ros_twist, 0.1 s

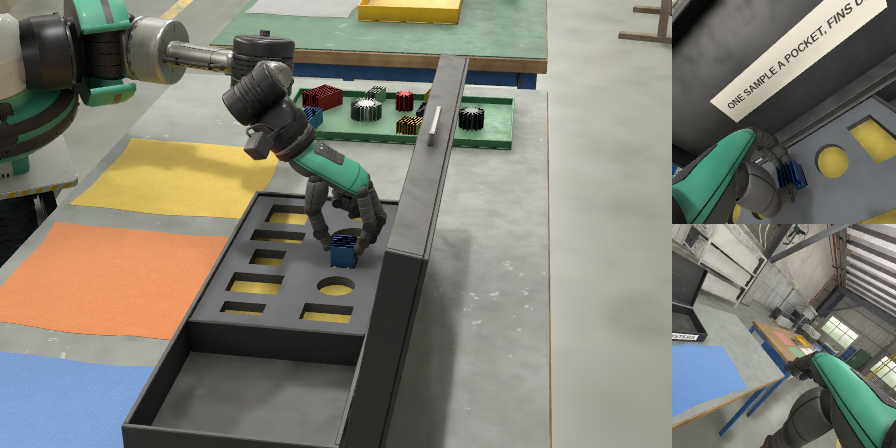R 499 -250 316, 43 0 -90, 90 0 43, 96, tips 15 -12 123, 21 106 124, 4 106 125, -13 107 122, -28 104 102. L 690 377 79, 0 1 -100, -48 -88 -1, 25, tips 14 -31 124, 23 -69 125, 6 -71 124, -10 -43 56, -22 -42 50. Base. Camera 1809 -104 719, -82 35 -45, 39 92 -1

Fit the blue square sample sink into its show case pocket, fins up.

right_twist: {linear: {x: 0.000, y: 0.000, z: 0.000}, angular: {x: 0.00, y: 0.00, z: 0.00}}
right_gripper: {position: 0.096}
right_thumb: {thumb_x: 0.000, thumb_y: 0.000, thumb_z: 0.000}
right_index: {index_x: 0.000, index_y: 0.000, index_z: 0.000}
right_middle: {middle_x: 0.000, middle_y: 0.000, middle_z: 0.000}
right_ring: {ring_x: 0.000, ring_y: 0.000, ring_z: 0.000}
right_little: {little_x: 0.000, little_y: 0.000, little_z: 0.000}
left_twist: {linear: {x: 0.000, y: 0.000, z: 0.000}, angular: {x: -0.17, y: -0.21, z: 0.06}}
left_gripper: {position: 0.010}
left_thumb: {thumb_x: 0.000, thumb_y: 0.000, thumb_z: 0.000}
left_index: {index_x: 0.000, index_y: 0.000, index_z: 0.000}
left_middle: {middle_x: 0.000, middle_y: 0.000, middle_z: 0.000}
left_ring: {ring_x: 0.000, ring_y: 0.000, ring_z: 0.000}
left_little: {little_x: 0.000, little_y: 0.000, little_z: 0.000}
cmd_vel: {linear: {x: 0.000, y: 0.000}, angular: {z: 0.00}}
